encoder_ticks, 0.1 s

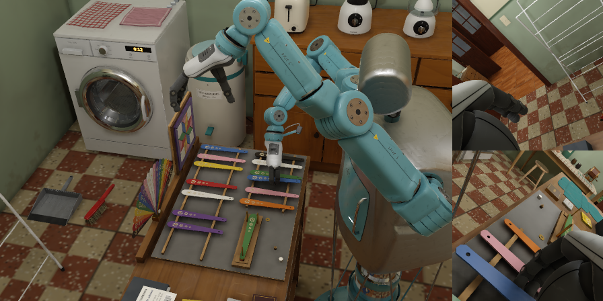R joints 99 92 -132 124 107 -31 -63, 288 -308 42, -1 3 -100, 32 95 3, 18, tips 15 30 124, 24 62 125, 7 64 125. L joints 142 -14 -46 11 50 -105 22, 534 51 636, 0 0 -100, -100 0 0, 96, tips 15 12 123, 21 -106 124, 4 -106 125. Torso joints 313. Base. Camera 574 944 1225, -7 -77 -63, -99 12 -4
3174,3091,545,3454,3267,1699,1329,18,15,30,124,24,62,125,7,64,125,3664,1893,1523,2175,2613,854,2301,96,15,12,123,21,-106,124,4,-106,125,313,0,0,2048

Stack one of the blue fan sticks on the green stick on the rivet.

3209,3130,622,3509,3232,1606,1430,3,15,35,123,23,60,125,7,61,124,3663,1894,1523,2176,2613,854,2301,96,15,12,123,21,-106,124,4,-106,125,313,0,0,2048
